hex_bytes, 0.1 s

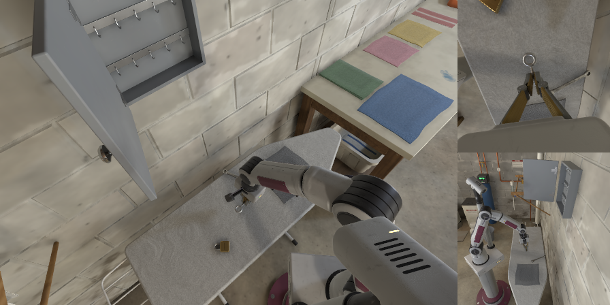R 0 936 405, -10 99 8, -71 -13 69, 7. Camera 1892, -6 82 57, 100 7 0

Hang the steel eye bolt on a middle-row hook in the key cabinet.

82D8797167588318A3FFA
